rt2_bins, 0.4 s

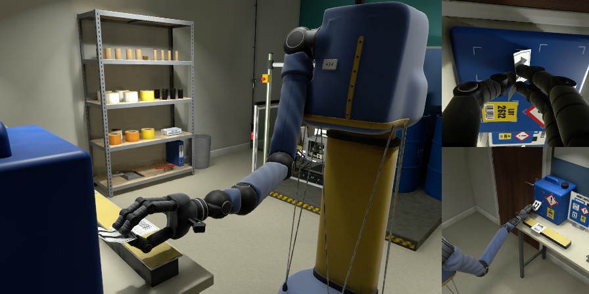R 1100 -1 139, 100 -4 7, -7 0 100, 0, tips 0 -10 176, 15 9 178, -15 9 178. Base. Camera 1397 573 482, -69 -68 -25, -71 71 1

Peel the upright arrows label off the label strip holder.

0 144 127 108 131 176 128 255 128 128 128 128 127 128 128 127 128 128 128 128
